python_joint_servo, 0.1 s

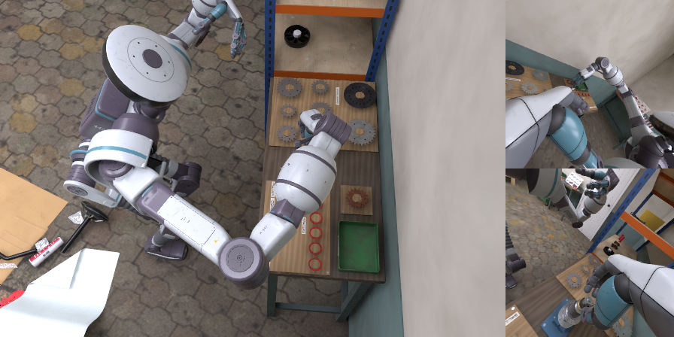R joints 134 36 -85 104 123 -70 -44, 639 34 982, 1 0 -100, -34 94 0, 29, tips 21 33 153, 34 83 155, 9 83 154. L joints 34 54 59 141 141 -87 73, 296 269 1151, -40 -86 -32, -92 35 20, 119, tips 21 14 152, 30 -130 154, 6 -130 154. Torso joints 277. Base. Camera 604 -826 2341, -9 47 -88, 99 14 -2
right.servo_j([2.334, 0.625, -1.485, 1.809, 2.148, -1.215, -0.775])
right.gripper.move(0.029)
right.move_thumb(0.021, 0.033, 0.153)
right.move_index(0.034, 0.083, 0.155)
right.move_middle(0.009, 0.083, 0.154)
left.servo_j([0.599, 0.946, 1.036, 2.469, 2.462, -1.527, 1.275])
left.gripper.move(0.119)
left.move_thumb(0.021, 0.014, 0.152)
left.move_index(0.030, -0.130, 0.154)
left.move_middle(0.006, -0.130, 0.154)
torso.move(0.277)
base.move(0.000, 0.000, 0.000)

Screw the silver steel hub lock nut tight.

right.servo_j([2.335, 0.623, -1.486, 1.806, 2.149, -1.218, -0.770])
right.gripper.move(0.028)
right.move_thumb(0.021, 0.034, 0.153)
right.move_index(0.034, 0.081, 0.155)
right.move_middle(0.009, 0.082, 0.154)
left.move_thumb(0.021, 0.013, 0.152)
